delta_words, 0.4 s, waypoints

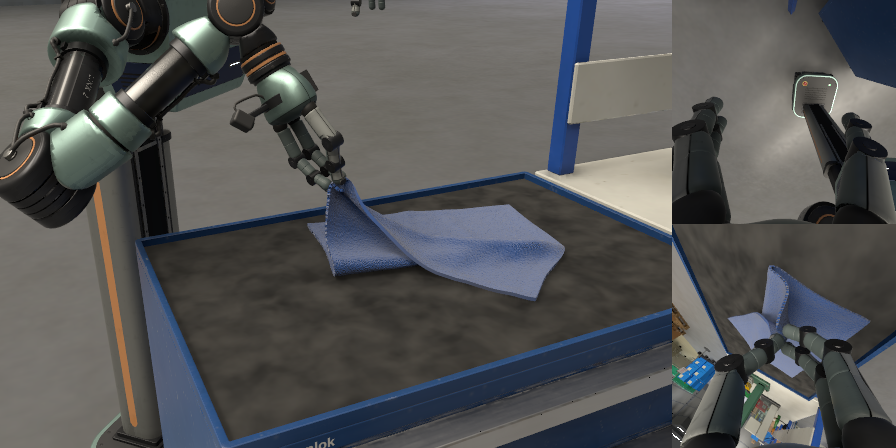R -8 279 819, 50 85 -18, -52 46 72, 0, tips 0 -8 146, 12 7 147, -12 3 148. L 65 130 1505, 0 100 0, -35 0 -94, 126, tips 0 75 145, 12 -74 147, -12 -74 147. Camera 1350, 0 39 92, 100 1 0

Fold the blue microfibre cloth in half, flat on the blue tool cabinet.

R left 14 down 23 away 27 tipnear 1 ccw 7 tipleft 3 open 1t500507497i500495498m500493497 L right 0 tipaway 0
